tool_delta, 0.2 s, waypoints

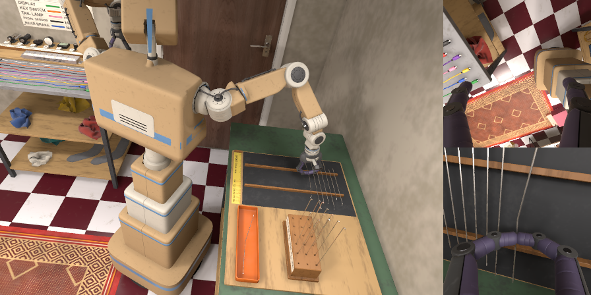R 483 989 935, 18 98 1, -98 18 -4, 0, tips 0 -7 129, 0 5 130. L -465 786 1531, 0 100 0, 89 0 -47, 126, tips 0 75 146, 0 -74 147. Base. Camera 1030, 6 68 73, 100 -9 0

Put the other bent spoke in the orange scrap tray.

R521533485498500503501t500503499i500496498 L500500500 B500500500
